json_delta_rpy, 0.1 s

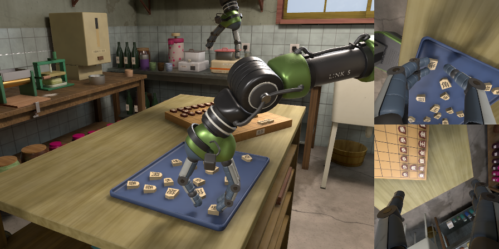R 745 -199 250, 26 0 -96, 96 -11 26, 126, tips 0 -75 146, 12 74 147, -12 74 147. L 359 483 30, 0 0 -100, 89 46 0, 26, tips 0 22 146, 12 -21 146, -12 -21 146. Base. Camera 81 911 349, 58 -75 -31, -79 -61 -1

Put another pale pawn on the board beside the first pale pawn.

{"left": {"position": {"x": -0.4, "y": 0.2, "z": 0.9}, "rotation": {"roll": 0.0, "pitch": 0.0, "yaw": -2.0}}}
